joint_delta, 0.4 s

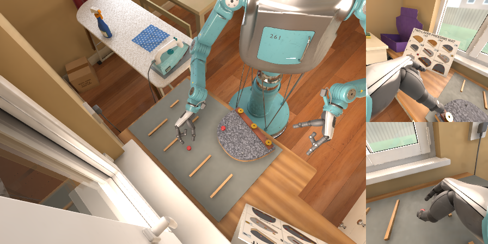R joints 14 30 -15 95 -7 -43 109, 590 -332 65, 68 40 -62, 51 -86 0, 21, tips 15 22 124, 15 72 125, 7 43 74. L joints 30 45 -44 123 8 -53 113, 526 131 181, 40 -72 -58, -88 -48 0, 71, tips 15 13 123, 15 -104 124, 6 -43 74. Torso joints 302. Base. Camera 967 -115 1043, -42 -24 -88, -29 95 -12

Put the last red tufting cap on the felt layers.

R500485502466483530504501t499500500i500500500m500501500 L496495504505489486507501t500500500i500498499m500500500 B500500500
